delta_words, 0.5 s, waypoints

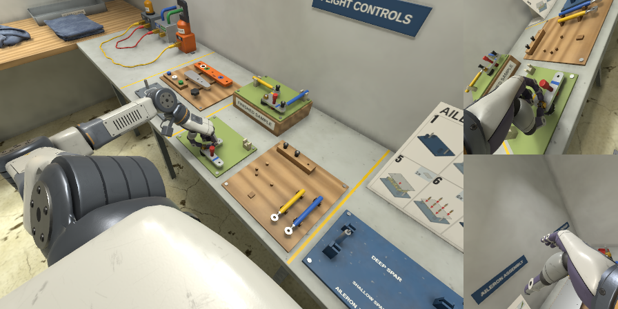R 603 76 -119, 58 26 77, 80 -36 -48, 96, tips 15 -12 123, 21 106 124, 4 106 125, -13 107 122, -28 104 102. L -95 574 515, 1 100 0, -99 1 -11, 4, tips 13 -32 107, 23 -59 109, 6 -45 70, -10 -42 62, -21 -41 56. Base. Head 49 50. Camera 605, 0 77 64, 100 0 0

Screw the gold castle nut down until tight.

R away 1 L down 1 away 1 close 2t493499500i506500500m500500500r500500500l500500500 B500500500 E500500
